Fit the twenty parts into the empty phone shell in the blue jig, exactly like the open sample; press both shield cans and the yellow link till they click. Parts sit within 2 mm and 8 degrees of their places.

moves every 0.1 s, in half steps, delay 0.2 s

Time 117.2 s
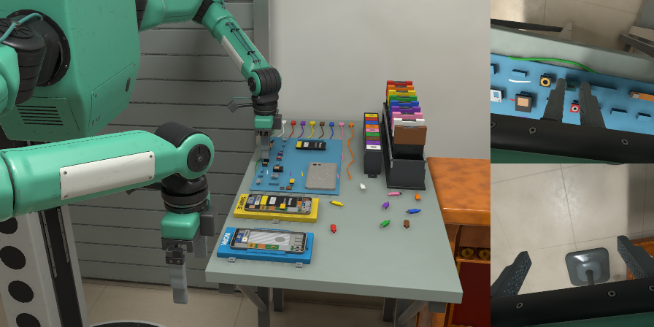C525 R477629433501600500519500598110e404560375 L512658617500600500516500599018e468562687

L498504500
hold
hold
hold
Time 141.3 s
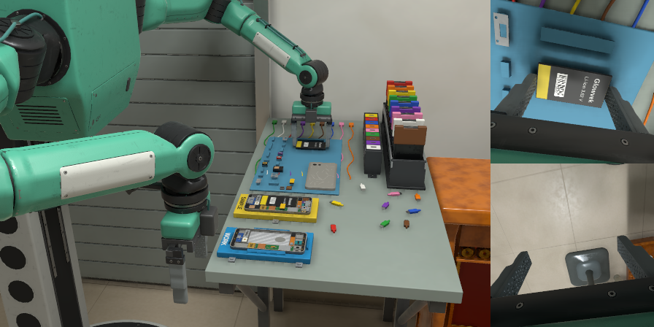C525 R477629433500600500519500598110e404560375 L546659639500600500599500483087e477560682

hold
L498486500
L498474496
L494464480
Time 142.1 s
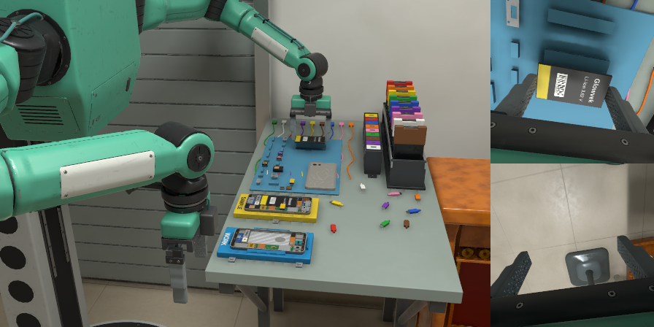C525 R477629433500600500519500598110e404560375 L544652633500600500599500483087e476558683

L465490382e552504462
L463496380
L463498382
L463500382
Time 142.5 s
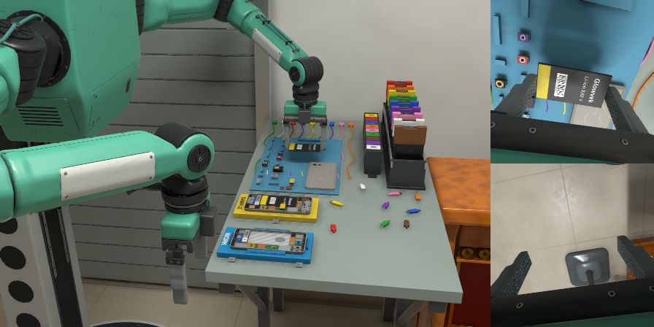C525 R477629433500600500519500598110e404560375 L538649609500600500599500483087e484559677

L465498382e563518435
L465498382e565514427
L465498382e563516421
L463498384e559520415
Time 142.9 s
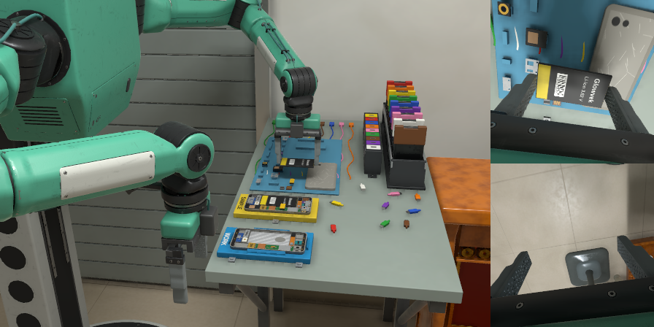C525 R477629433500600500519500598110e404560375 L531649583500600501599500483087e497562666

L463498384e557520405
L465498382
L465498384
L465498384
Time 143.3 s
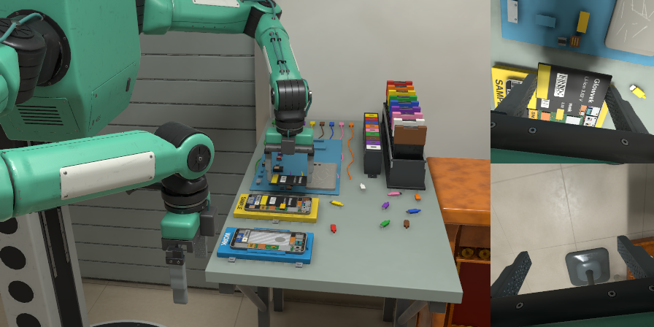C525 R477629433500600500519500598110e404560375 L523650558500600501599500483087e510566647

L465498384e535516388
L465500384
L465502386
L467508400
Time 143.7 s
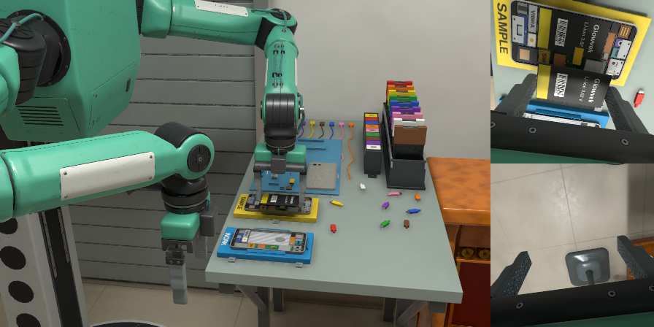C525 R477629432500600500519500598110e404560375 L517650532500600501599500483087e518570624

L473514418
L483526444
L490530468
L494520488
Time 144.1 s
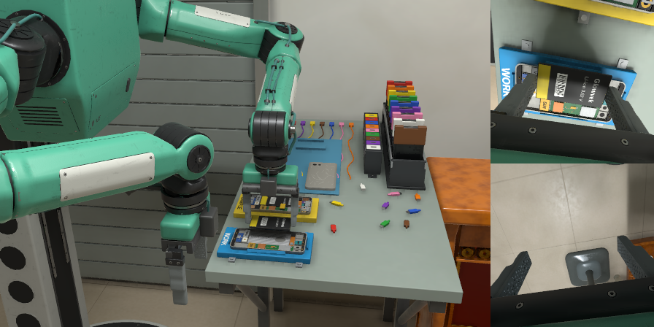C525 R477629432500600500519500598110e404560375 L510652512500600501599501483087e521575603

hold
hold
hold
hold
hold
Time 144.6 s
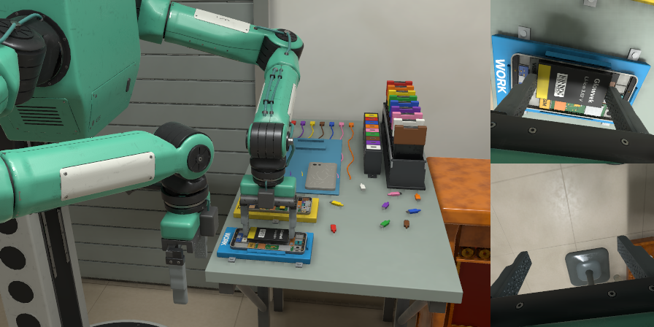C525 R477629432501600500519500598110e404560375 L510656509500600501599500483087e520579598

L500498504
hold
L500498504
hold
hold
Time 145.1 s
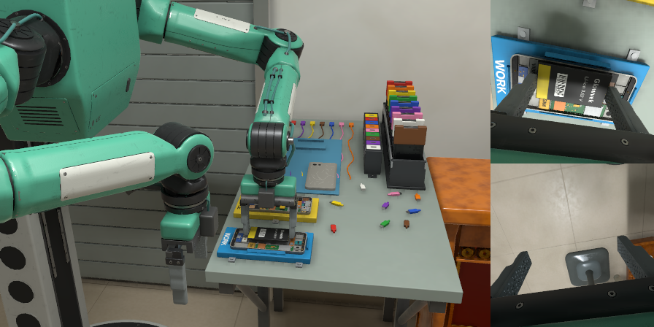C525 R477629432501600500519500598110e404560375 L510656509500600501599500483087e520579598

L498500502
L498502502
L498506502
L498508502
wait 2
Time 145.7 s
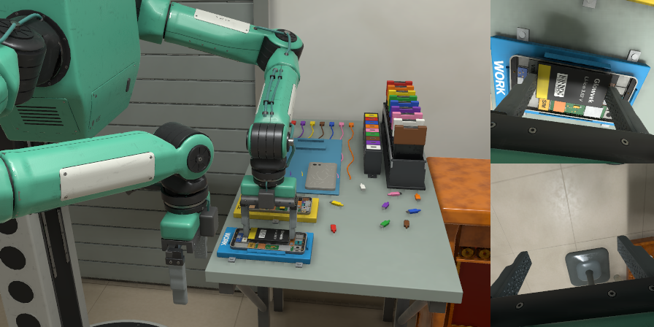C525 R477629432501600500519500598110e404560375 L510657509500600501599500483087e520579598

hold
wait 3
L500496500
L500494500
L498496502
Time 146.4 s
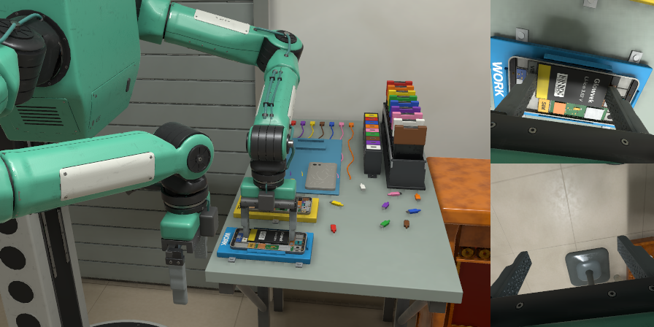C525 R477629432501600500519500598110e404560375 L510658509500600501599500483087e520580598

L498500502e502494496
hold
hold
hold
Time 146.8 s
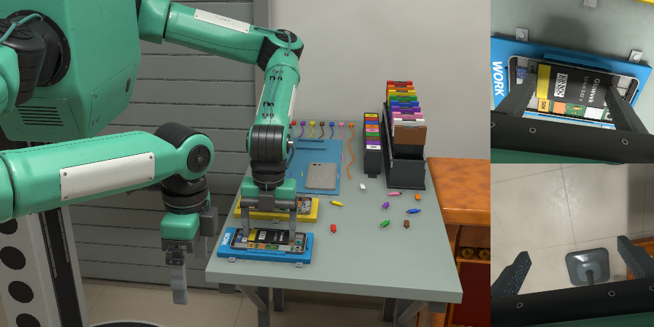C525 R477629432501600500519500598110e404560375 L510658509500600501599500483087e520579598

L498498502500500500504
hold
hold
hold
L498492502
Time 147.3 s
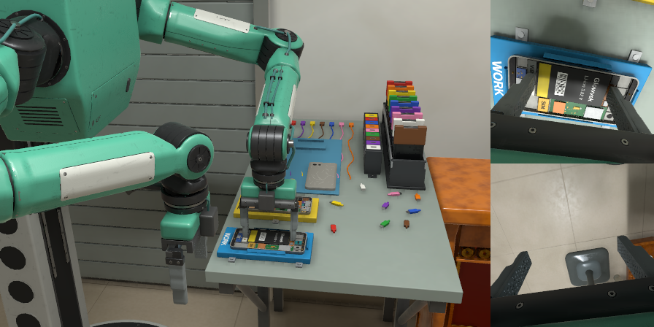C525 R477629432501600500519500598110e404560375 L510658509500600501599500483091e520578597

L498480502
L498478502
hold
L498496504
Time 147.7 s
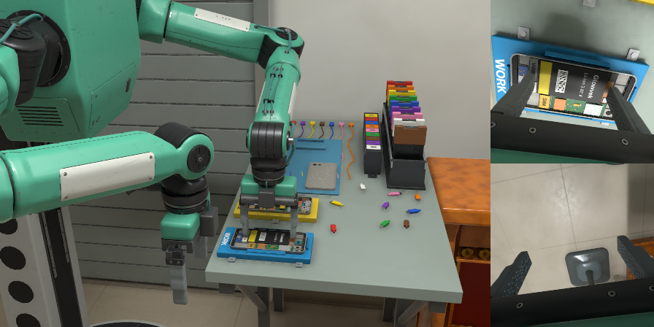C525 R477629432501600500519500598110e404560375 L510655509500600501599500483091e520578598

hold
hold
L504486522500500500460
L510476546500500500460
L519474578500500500460
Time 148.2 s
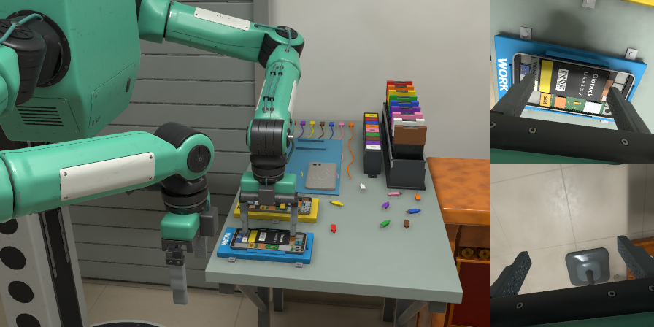C525 R477629432501600500519500598110e404560375 L510654509500600501599500483091e521577598

L525482602500500500460
L529488618500500500471e487474610
L531494622e479474614
L531498622e469480616
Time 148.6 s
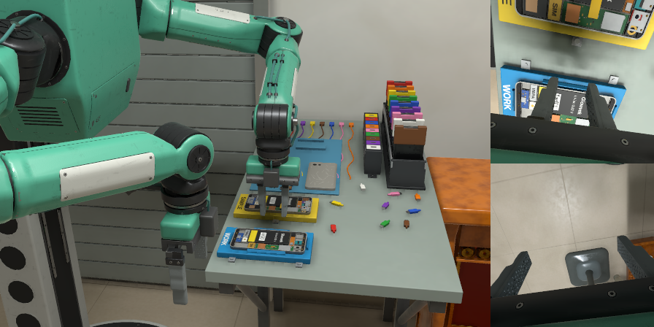C525 R477629432501600500519500598110e404560375 L514650524500600501599500483025e520573613

L529500622500500500500e461480614
L531500624e455478608
L531502622e451480598
L527510608e453488580
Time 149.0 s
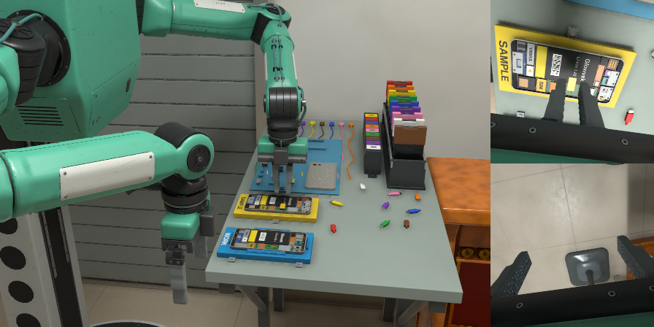C525 R477629432501600500519500598110e404560375 L520649550500600500598500483017e514568638

L521520588e459496562
L513530562e474502536
L508536536e486512516
L502524516e496510502
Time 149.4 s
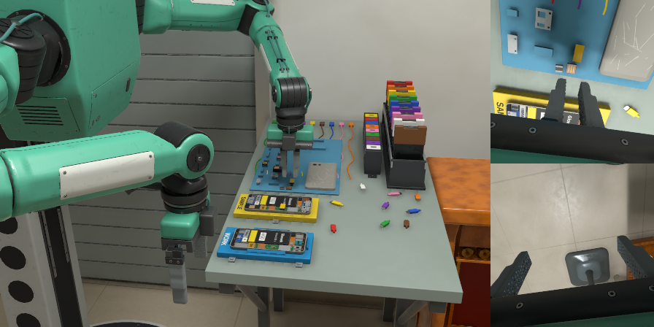C525 R477629433501600500519500598110e404560375 L526652573500600500598500483017e504565656

hold
L500498500
hold
hold
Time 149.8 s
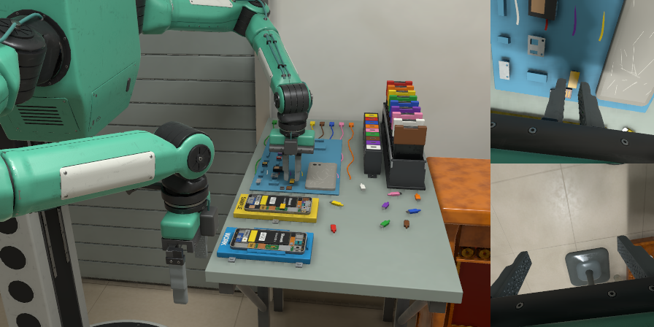C525 R477629432501600500519500598110e404560375 L527657578499600501598501483017e502566659

hold
hold
L498498500
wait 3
L498500500
L498502500
L498506500
L498508500
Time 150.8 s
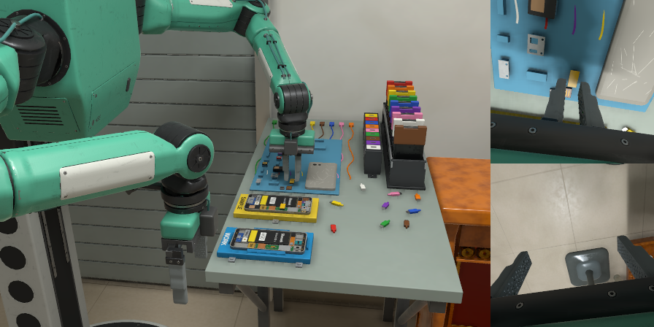C525 R477629433501600500519500598110e404560375 L527657577500600501598500483017e502567659

L498508502
L498506502
hold
hold
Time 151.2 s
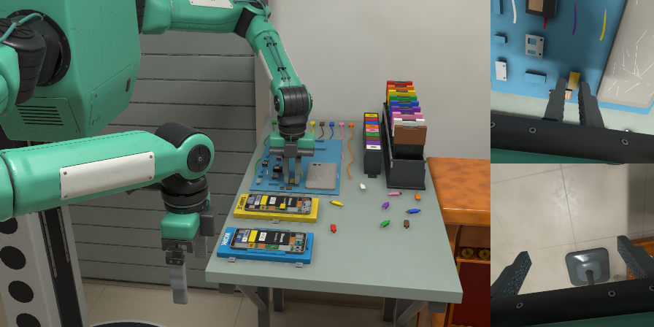C525 R477629432501600500519500598110e404560375 L527659577500600501598500483017e502567658

hold
L498500500500500500497
hold
L498498502500500500497
hold
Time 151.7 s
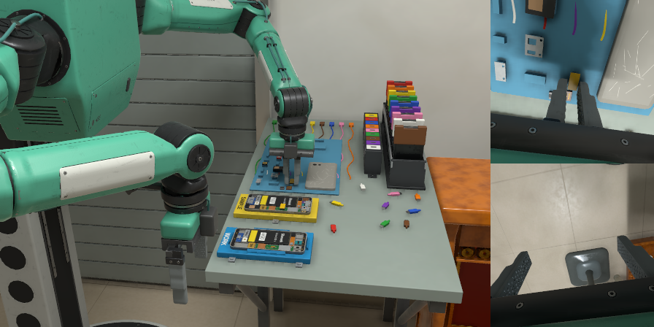C525 R477629433501600500519500598110e404560375 L527659577500600501598500483014e502568658

L500498502500500500497
hold
hold
hold
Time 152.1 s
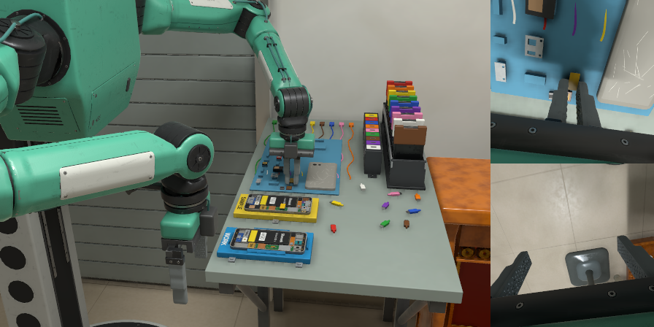C525 R477629433501600500519500598110e404560375 L527659577499600501598501483011e502568658

L498486500
L496474498
L494466482
L490464460
L485466430
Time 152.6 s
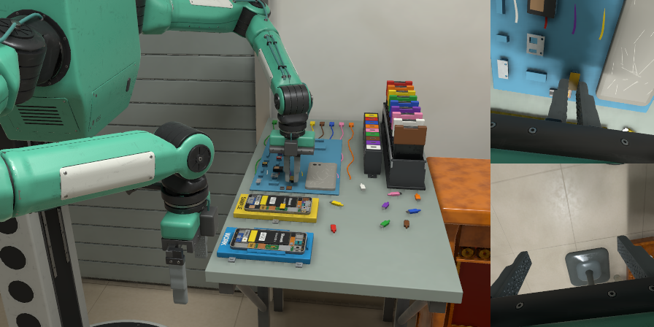C525 R477629433500600500519500598110e404560375 L527657577499600501598501483011e502567658

L479474406e547504428
L475484392e551510412
L475492388e549512402
L473498386e543518396
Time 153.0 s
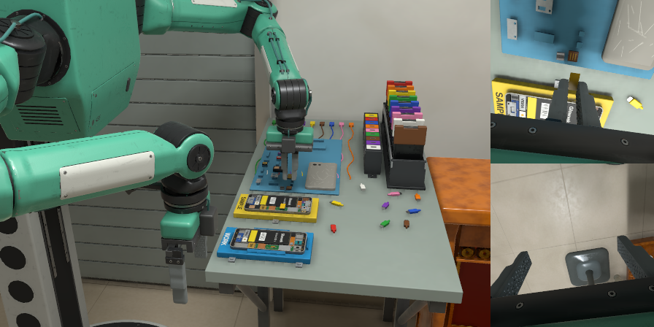C525 R477629433500600500519500598110e404560375 L524650563500600501598501483011e509566649

L473498386e535522394
L473498388e529520392
L475498388e523516390
L475500388e515518388
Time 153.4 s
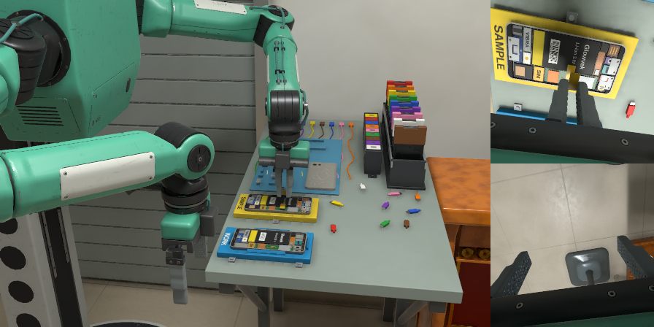C525 R477629432500600500519500598110e404560375 L519650539499600501598501483011e518570627

L473502390e507518390
L477508402e501518400
L481516420e495522418
L487526446e493522442
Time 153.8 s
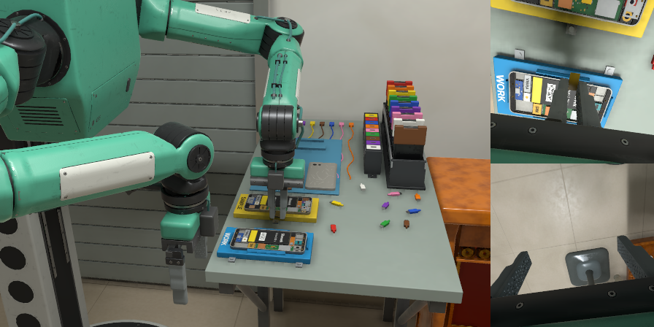C525 R477629432501600500519500598110e404560375 L514650514499600502598501483011e521573603

L492530468
L496520488
hold
hold
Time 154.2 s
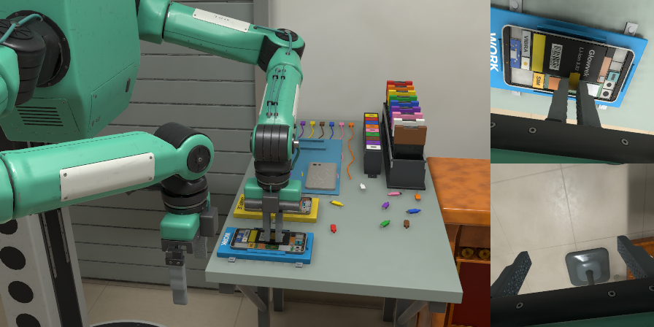C525 R477629432501600500519500598110e404560375 L511655501499600501598501483011e520578590

hold
hold
hold
hold
L500500504
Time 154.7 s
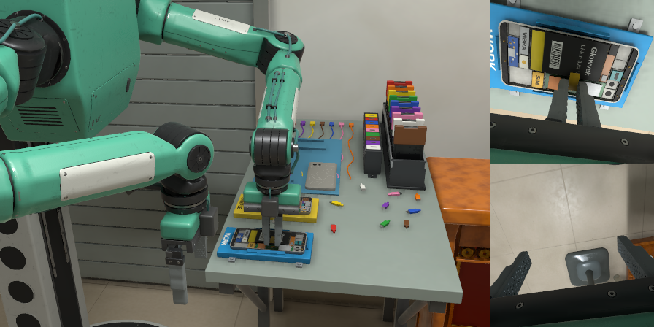C525 R477629432501600500519500598110e404560375 L511656500500600501598501483011e520578589

hold
L498498504
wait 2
L500500500
L498502500
L498504500500502500500
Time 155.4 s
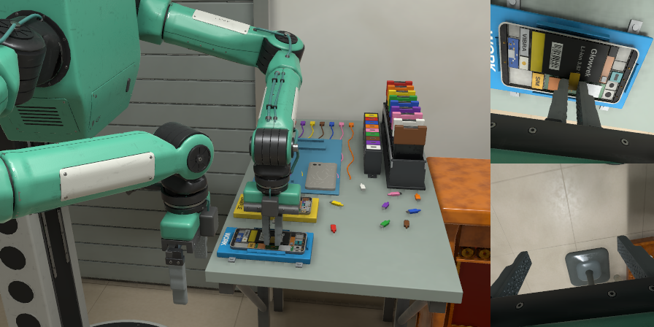C525 R477629432501600500519500598110e404560375 L511656501500600501598501483011e520578590

L498506502
hold
hold
hold
